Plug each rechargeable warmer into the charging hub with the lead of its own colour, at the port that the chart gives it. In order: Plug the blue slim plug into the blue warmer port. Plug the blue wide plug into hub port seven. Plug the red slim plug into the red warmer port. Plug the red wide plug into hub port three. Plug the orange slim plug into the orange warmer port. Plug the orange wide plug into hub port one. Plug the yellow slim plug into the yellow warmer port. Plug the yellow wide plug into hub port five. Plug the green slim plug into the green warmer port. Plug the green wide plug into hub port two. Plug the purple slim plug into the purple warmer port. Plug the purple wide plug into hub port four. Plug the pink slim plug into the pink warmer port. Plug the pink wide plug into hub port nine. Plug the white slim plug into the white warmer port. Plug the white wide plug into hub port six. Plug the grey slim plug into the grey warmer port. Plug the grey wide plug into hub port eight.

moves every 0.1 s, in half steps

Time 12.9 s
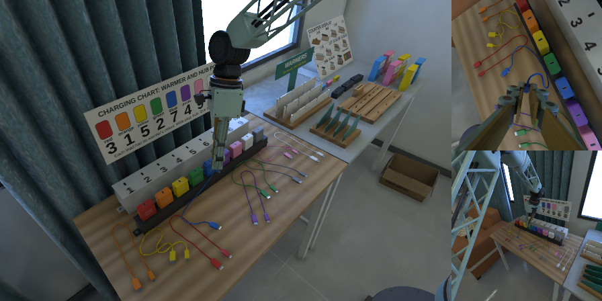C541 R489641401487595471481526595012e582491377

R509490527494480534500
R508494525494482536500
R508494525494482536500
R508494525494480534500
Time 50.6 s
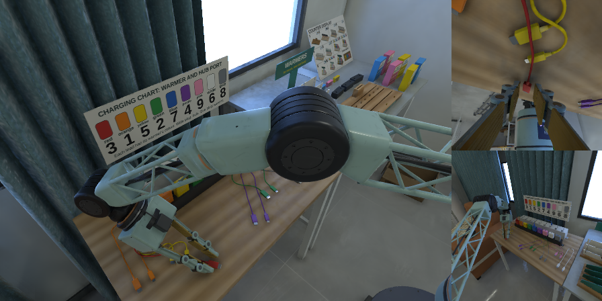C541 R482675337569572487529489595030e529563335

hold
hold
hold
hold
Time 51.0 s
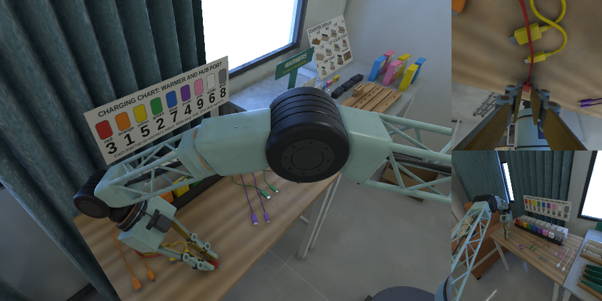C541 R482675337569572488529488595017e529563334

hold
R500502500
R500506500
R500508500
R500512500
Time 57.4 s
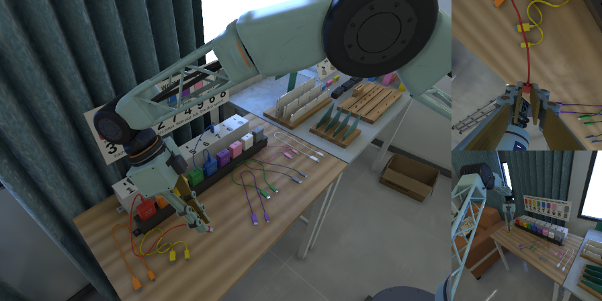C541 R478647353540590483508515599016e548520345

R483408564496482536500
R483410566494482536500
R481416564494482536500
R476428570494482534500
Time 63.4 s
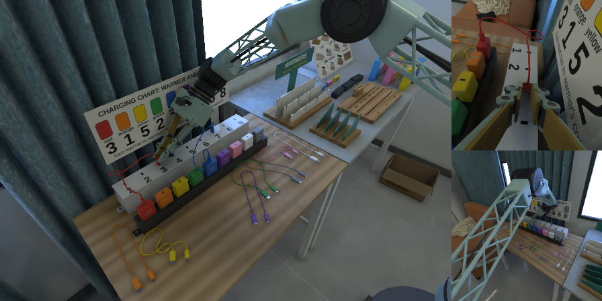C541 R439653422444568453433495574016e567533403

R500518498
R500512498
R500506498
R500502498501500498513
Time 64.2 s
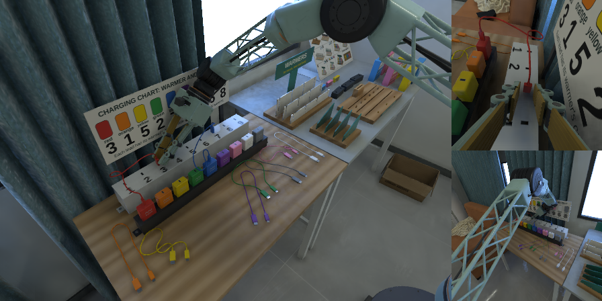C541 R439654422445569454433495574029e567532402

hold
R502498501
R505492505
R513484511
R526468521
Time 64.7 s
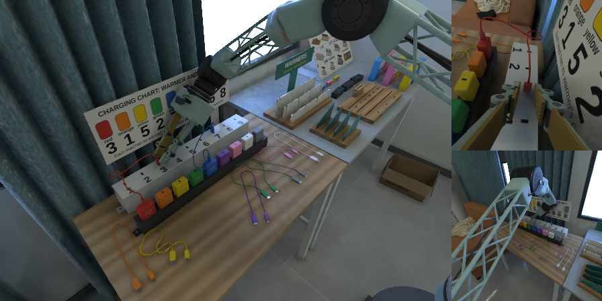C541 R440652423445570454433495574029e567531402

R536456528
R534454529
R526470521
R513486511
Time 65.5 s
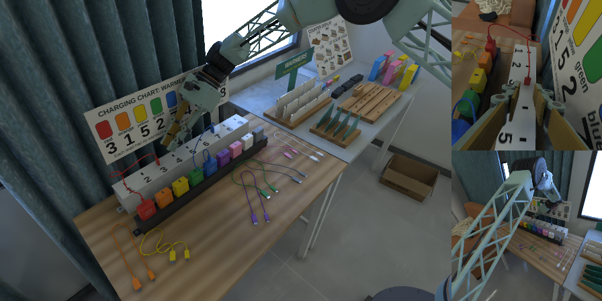C541 R447644428445570454433495574029e573524405

R513476493499502496500
R525454486501506494500
R534440477499510488500
R536432462498514482500
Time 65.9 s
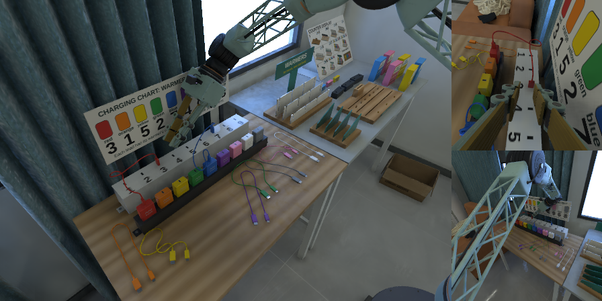C541 R451636426445571456436498577029e577514401

R530442454498518476500
R520458440497522472500
R510468432497524470500
R505478427496524468500
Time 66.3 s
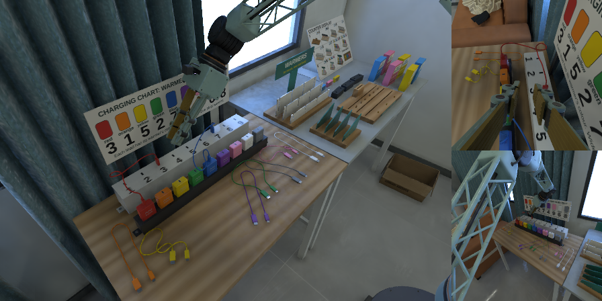C541 R456626415451579462450510586029e581499389

R503480425496524466500
R501482428496526466500
R501480428496526466500
R501484428496526466500
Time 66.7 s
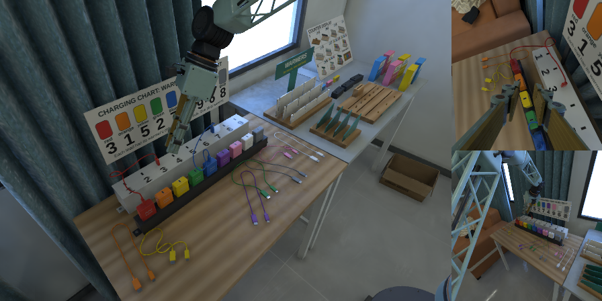C541 R457622400463587468470522593029e579493376

R497490427496524468500
R492502426496524468500
R488510427496526468517
R482522426496526468500
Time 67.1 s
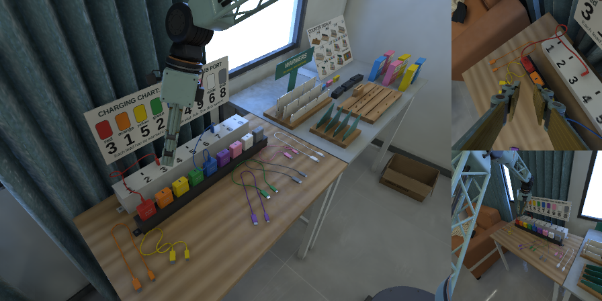C541 R456621385477593471494528596029e574493366

R478528427496526468500
R478532425496526468500
R478532427495526470500
R478532427495526470500
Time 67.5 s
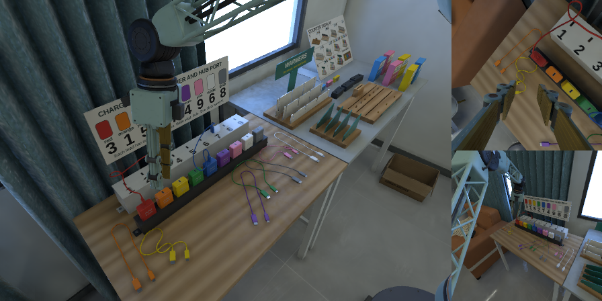C541 R452627370492596473519528594046e562503358

R479534429495526470500
R478534427495526470500
R478532427495526470500
R478534427493526471500
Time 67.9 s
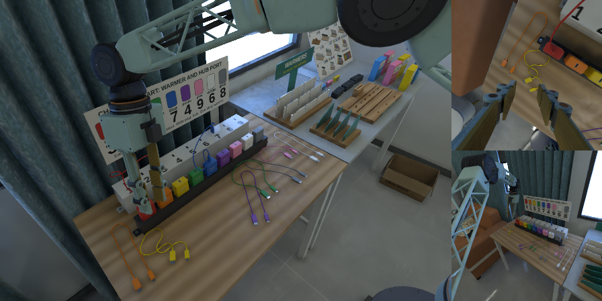C541 R448633356507595471542524588046e550518351

R481536429493526471500
R482540432493526471500
R481548437493526471500
R483558447493526471500
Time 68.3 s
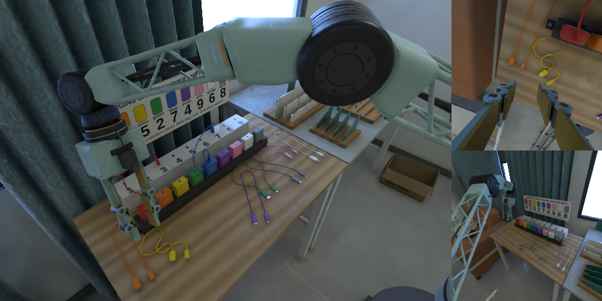C541 R444640342521592466562515577046e539538346

R487566456491526471500
R491566463492522475500
R491564471492520477500
R494552477493516481500
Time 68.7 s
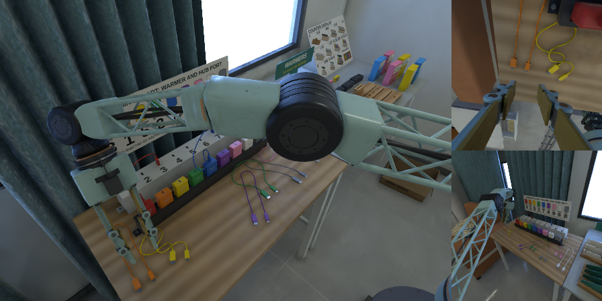C541 R441653334531586460576504565046e530566345

R496542484493512487500
R500522492494508493500
R500510498
hold
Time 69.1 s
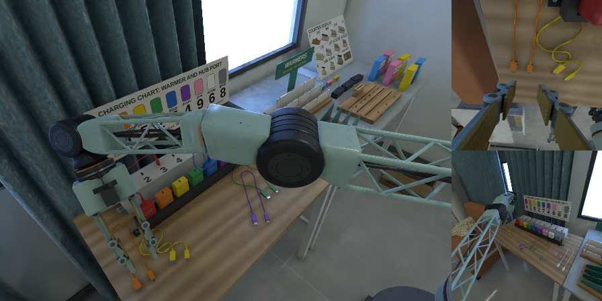C541 R441659332533583456580500560046e528580346

hold
R500514502498500499478
R502530501
R502556501
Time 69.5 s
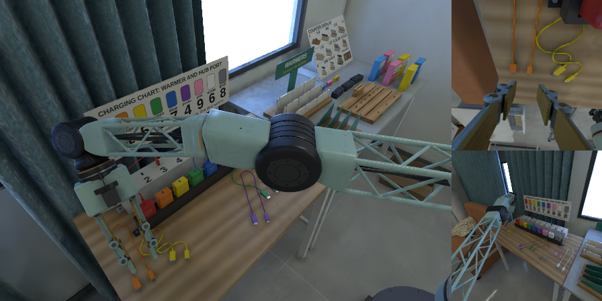C541 R441662332534583455580500560040e528584347

R502566501500498500500
R499568502
R500556500
R498530500
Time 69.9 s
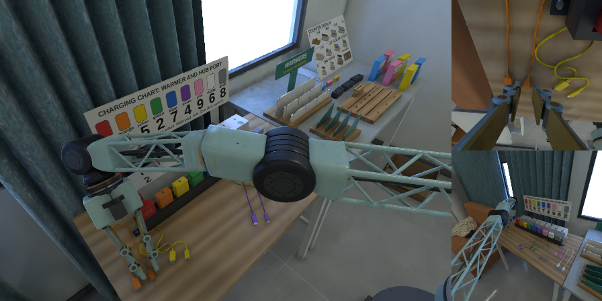C541 R441674332535583455579500561024e527593347

R497518503
R498506500
hold
hold
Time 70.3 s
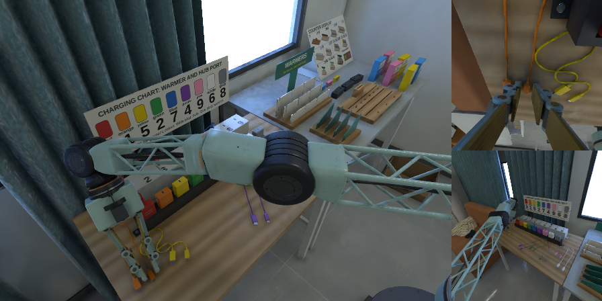C541 R441676332534583456579500561024e527594347

R498504500500500500490
R498504500500500500490
R500504500500500502490
R502502500500500500486
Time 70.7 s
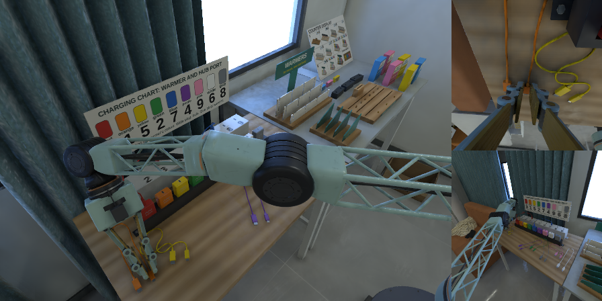C541 R441676332534583456579500561014e527594347

R500502500500500500500
R498506500
hold
hold
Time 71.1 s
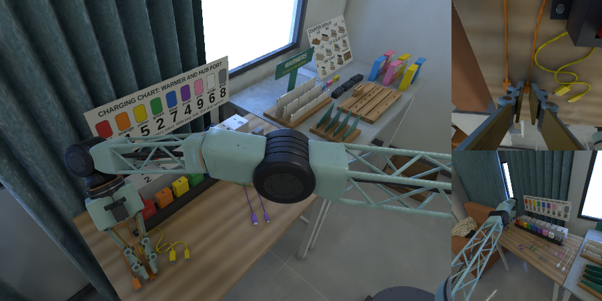C541 R441676332534583455579500561012e528593347

hold
hold
R500494498500498502500
R500484500501496506500
R501470504501492512500
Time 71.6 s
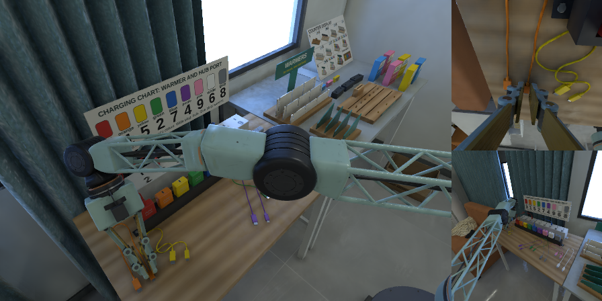C541 R441675332534583456578501562012e528589347

R500458510502488518500
R502450518504484524500
R504448524507482527500
R508450531508480531500
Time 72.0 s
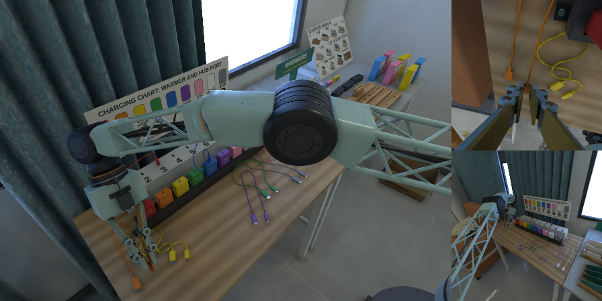C541 R442666335526587459570512570012e532562347

R509454537506478534500
R510456541507476535500
R510458541506476534500
R510458541506476534500
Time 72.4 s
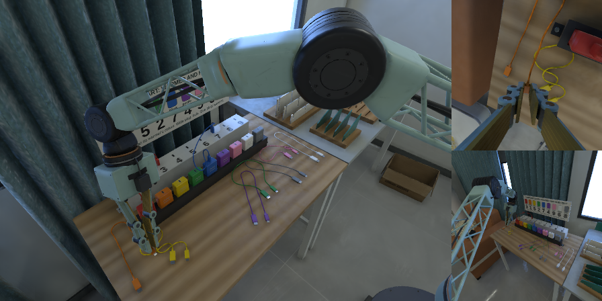C541 R444658343511593464553525581012e541535349

R510458541506476532500
R510458541506476532500
R510460541504476532500
R510462541504476532500
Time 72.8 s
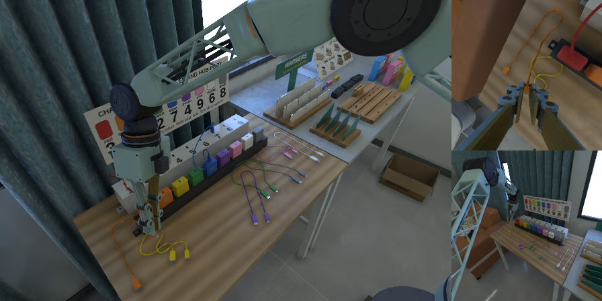C541 R446650351495594466531533589012e551516352

R510462541504476532500
R511466538504478532500
R511470538504478532500
R513476536502476533500
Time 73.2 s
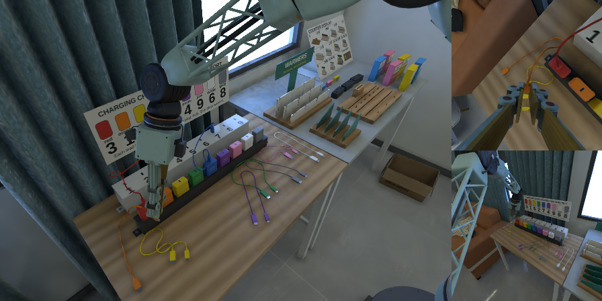C541 R448643359479592466508536593012e561503356

R515484536502476533500
R516490533502476533500
R516494531502476533500
R516494531502476533500
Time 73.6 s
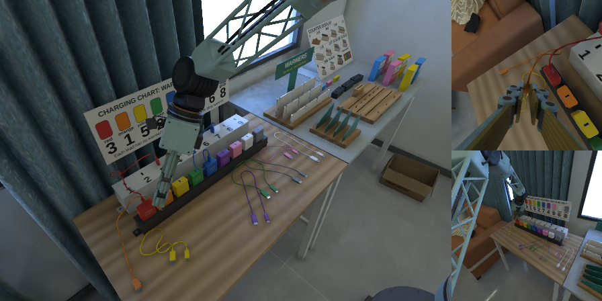C541 R451640365466587463486534593012e569497362

R516494533502476533500
R516494531502476533500
R514496532502474533500
R511498530502474533500
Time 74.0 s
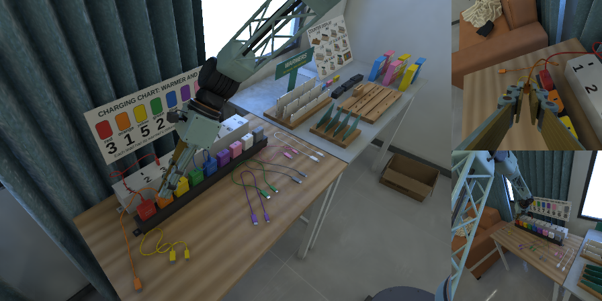C541 R454639371453578458463526589012e574496370

R509502531502474533500
R507504529500476533500
R504510526500476533500
R498512527500478533500
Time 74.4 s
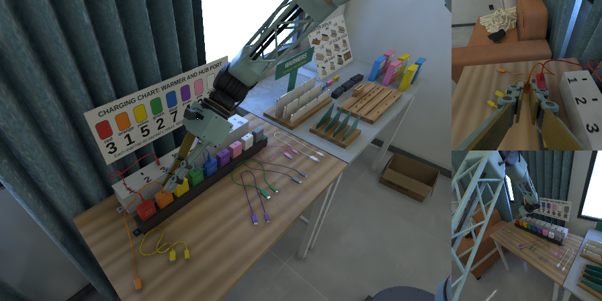C541 R456640378445566449441512580012e574500380

R494514528501480531500
R487520530499484523500
R481524531499488515500
R478528528500494508500
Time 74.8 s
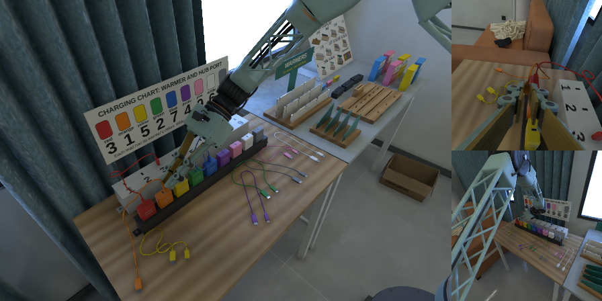C541 R453644384442557442430501572012e572510389

R481524523
R487518513
R493510506
R497504503
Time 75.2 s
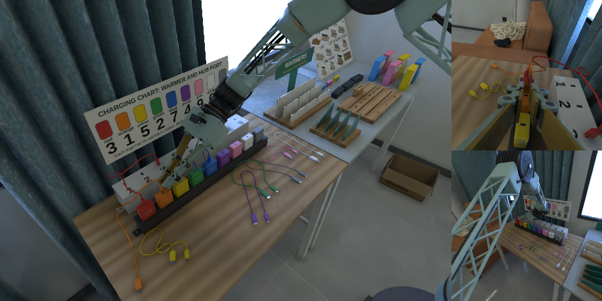C541 R450648387441556441430500571012e569516392

hold
hold
hold
R500502500
R500508500
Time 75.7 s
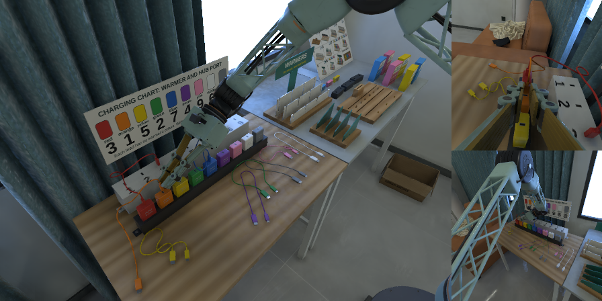C541 R450648388441556442430500572012e569516392

R500512500
R500514500
R500514500
R500516500
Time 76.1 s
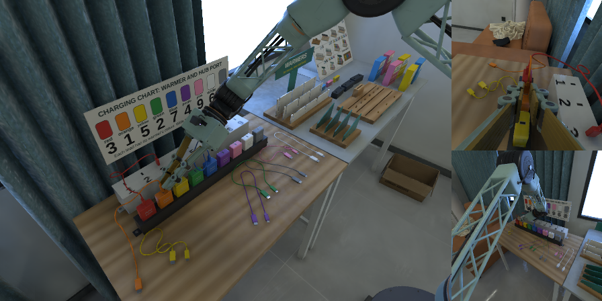C541 R450649388440555442430500571012e569517392

hold
hold
R500512498
hold
hold
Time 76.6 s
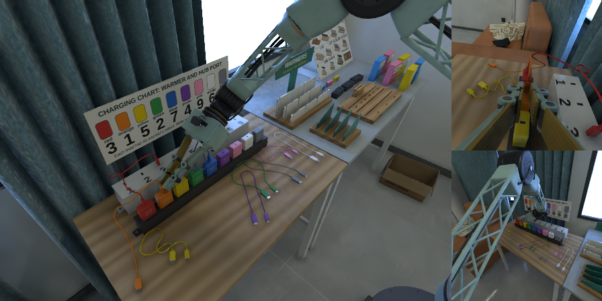C541 R450650388440555442430500571012e569518393

R500514498
R500516498
R500518498
R500518498
hold
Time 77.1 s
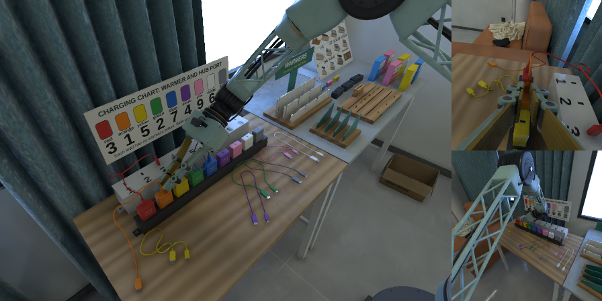C541 R450651388440555442430500571012e568519393

hold
hold
R500508498
R500506498
R500504498
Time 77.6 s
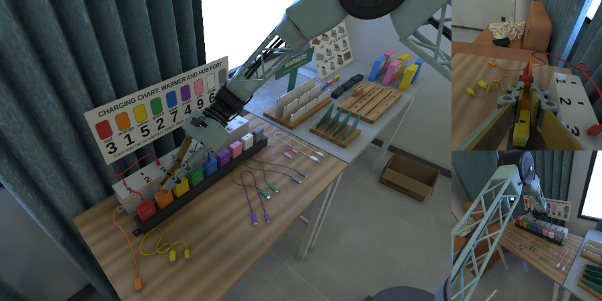C541 R450651388440555442430500572012e568518393

R500500500500500498513
hold
R500500500500500500500
hold
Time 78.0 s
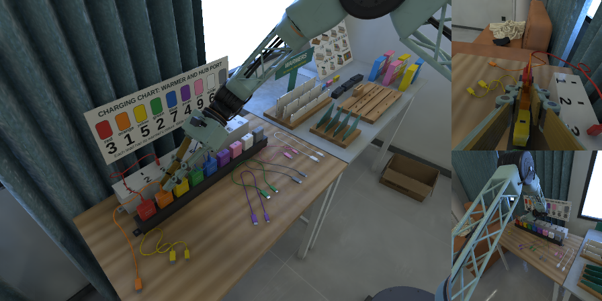C541 R450651388441555442430500571024e569518392

hold
hold
R502500500
R505496505
R513488513
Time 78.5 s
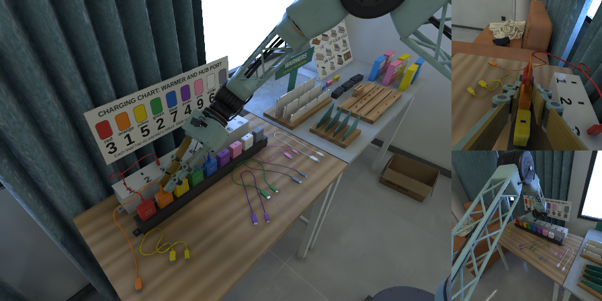C541 R450651388441556442430500572025e569518392

R527474526
R538464536
R538464536
R529476528
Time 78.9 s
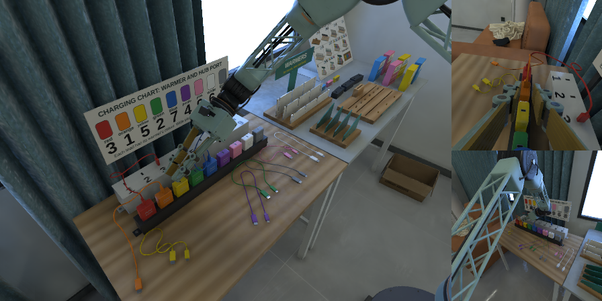C541 R456645393440555442431500572025e575512395

R513488513
hold
hold
hold
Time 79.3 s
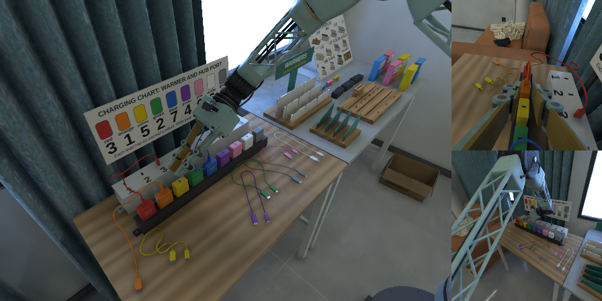C541 R459643396440556442430500572025e576511396

R499496496499502496500
R497492488498506492500
R495484479496512484500
R492480469497518478500
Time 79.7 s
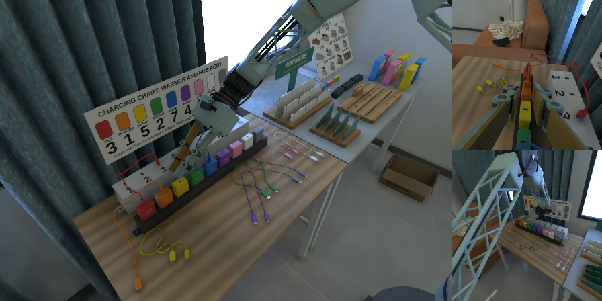C541 R458641395441557443432503573025e576509394

R491472461495522472500
R489468455495524470500
R488468458494524468500
R487468456494524466500
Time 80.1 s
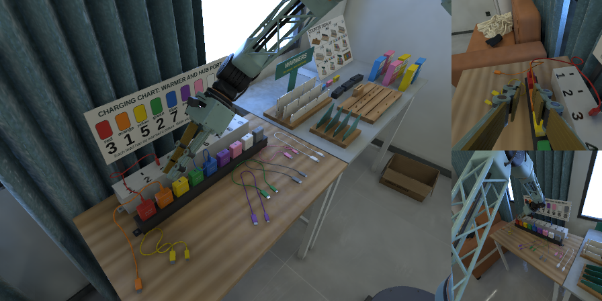C541 R456635386445567450449520584025e577499382

R487470456494526466500
R487472456494526468521
R485476456494524468500
R484482459494524468500
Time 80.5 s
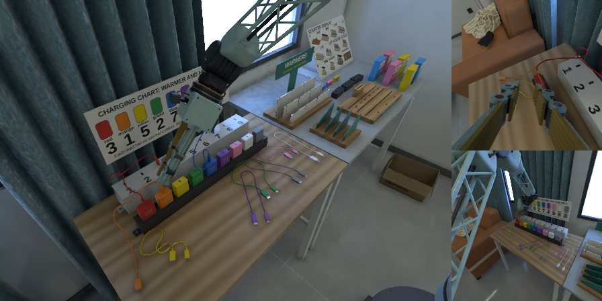C541 R454630378451575456469532589031e577493371

R482494459492526469500
R482502459492526469500
R480510460492526469500
R478514458494524468500
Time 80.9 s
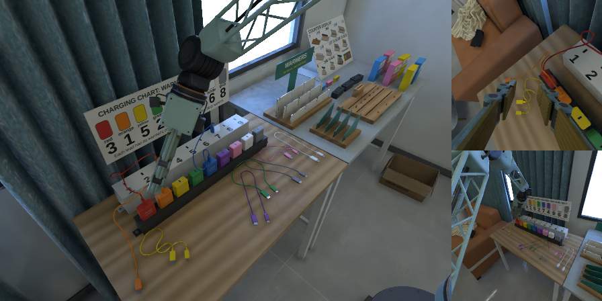C541 R451629370461583460494541591046e572494364

R478514460494526468500
R478514460492526469500
R480514462492526469500
R478516460492526469500
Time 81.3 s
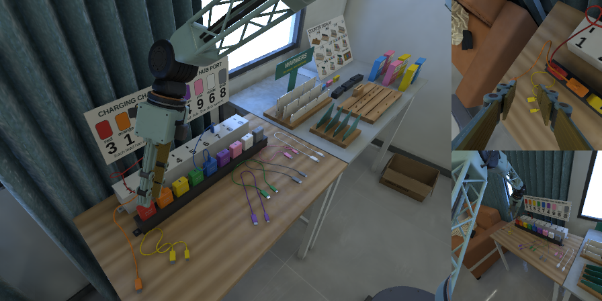C541 R446632361475589462523544587046e564500358

R478516460493524471500
R478516462493524471500
R478516462493526471500
R478516460491526469500
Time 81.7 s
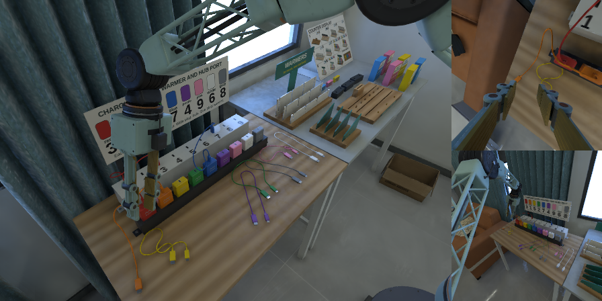C541 R441635353488592461548539579046e555511354

R478516460491526469500
R479518464491524469500
R478518462491524471500
R478522460491526471500
